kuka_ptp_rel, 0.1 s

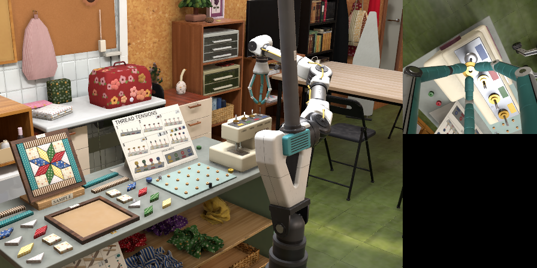R joints 137 59 -113 71 104 -106 -111, 599 -566 1065, 0 0 -100, -51 86 0, 16, tips 0 -13 198, 13 8 199, -14 7 198. Torso joints 238. Base. Camera -893 1388 1717, 66 -68 -32, -71 -70 1

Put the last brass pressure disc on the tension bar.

PTP_REL {A1 0.40, A2 0.04, A3 -0.99, A4 0.30, A5 0.37, A6 0.56, A7 0.05}
GRIP(1.4)
